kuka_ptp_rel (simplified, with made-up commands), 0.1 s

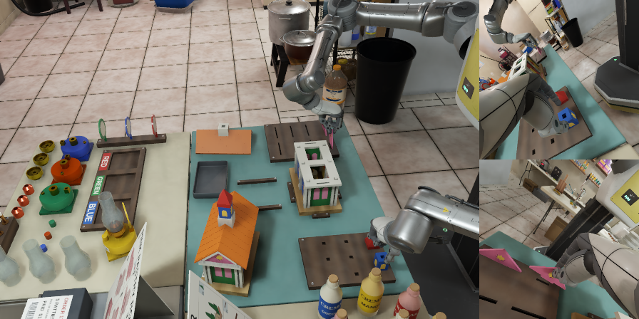R joints 74 53 -86 102 124 -89 -116, 478 -219 86, -12 1 -99, -99 11 12, 0, tips 18 46 133, 18 59 135, 7 47 71, -11 45 62. L joints 26 79 -41 122 104 -56 -55, 460 322 78, 0 0 -100, 0 100 0, 22, tips 14 -24 134, 16 -77 135, 7 -47 80, -11 -44 71. Torso joints 709. Base. Camera 843 1014 1008, -2 -77 -64, -100 6 -5

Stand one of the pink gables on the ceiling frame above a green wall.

R: PTP_REL {A1 0.22, A2 1.42, A3 1.10, A4 0.51, A5 1.52, A6 1.53, A7 2.52}
R: SET_middle({middle_x 0.0, middle_y 1.0, middle_z -0.9})
R: SET_ring({ring_x 0.0, ring_y 0.8, ring_z -0.9})
L: GRIP(22.5)
